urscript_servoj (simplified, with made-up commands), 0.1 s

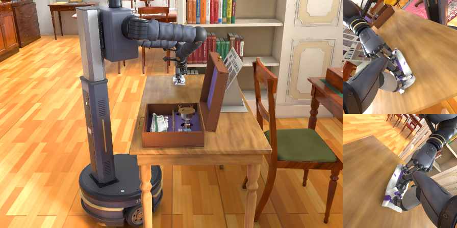R joints 82 16 -121 91 45 -25 51, 499 57 25, 2 3 -100, 54 84 3, 33, tips 15 21 124, 25 70 126, 6 70 125, -10 41 63, -22 39 56. L joints 55 21 -55 49 88 -91 -104, 557 152 22, 0 0 -100, 54 84 0, 1, tips 15 -34 125, 24 -49 125, 7 -51 125, -10 -43 56, -22 -42 51. Torso joints 699. Base. Camera -794 -1852 742, 50 78 -39, 84 -55 -2
right: servoj([1.4316, 0.2742, -2.1033, 1.5888, 0.7870, -0.4442, 0.8844])
right: rq_move(166)
right: set_thumb([0.015, 0.021, 0.124])
right: set_index([0.025, 0.070, 0.126])
right: set_middle([0.006, 0.070, 0.125])
right: set_ring([-0.010, 0.041, 0.063])
right: set_little([-0.022, 0.039, 0.056])
left: servoj([0.9572, 0.3591, -0.9608, 0.8621, 1.5417, -1.5954, -1.8121])
left: rq_move(252)
left: set_thumb([0.015, -0.034, 0.125])
left: set_index([0.024, -0.049, 0.125])
left: set_middle([0.007, -0.051, 0.125])
left: set_ring([-0.010, -0.043, 0.056])
left: set_little([-0.022, -0.042, 0.051])
set_torso([0.699])
set_base([0.000, 0.000, 0.0000])

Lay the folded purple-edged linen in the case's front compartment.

right: servoj([1.4299, 0.2837, -2.1016, 1.5987, 0.7797, -0.4468, 0.8859])
right: rq_move(148)
right: set_thumb([0.015, 0.019, 0.124])
right: set_index([0.023, 0.075, 0.126])
right: set_middle([0.006, 0.074, 0.125])
right: set_ring([-0.010, 0.041, 0.064])
right: set_little([-0.021, 0.039, 0.058])
left: rq_move(255)
left: set_thumb([0.016, -0.047, 0.121])
left: set_index([0.022, -0.043, 0.123])
left: set_middle([0.006, -0.045, 0.123])
left: set_little([-0.021, -0.041, 0.051])
set_base([0.000, 0.000, 0.0002])
